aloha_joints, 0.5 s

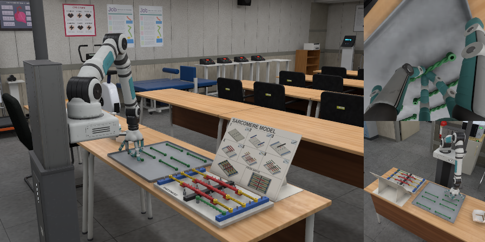R joints -44 53 107 0 19 38, 408 332 739, 0 0 -100, 100 9 0, 7, tips 0 -10 146, 108 -35 133, 7 10 146, -6 10 145, -108 -35 133. Torso joints 712. Base. Camera -332 -1441 1404, 50 83 -24, 86 -51 -1
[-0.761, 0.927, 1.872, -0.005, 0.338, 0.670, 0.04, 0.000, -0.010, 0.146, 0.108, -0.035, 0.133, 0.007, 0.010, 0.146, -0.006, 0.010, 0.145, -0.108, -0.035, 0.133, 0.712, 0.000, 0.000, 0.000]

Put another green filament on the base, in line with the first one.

[-0.746, 0.808, 1.950, -0.004, 0.379, 0.655, 0.04, 0.000, 0.014, 0.128, 0.098, -0.032, 0.141, -0.005, -0.009, 0.131, 0.006, -0.009, 0.131, -0.098, -0.031, 0.141, 0.712, 0.000, 0.000, 0.000]
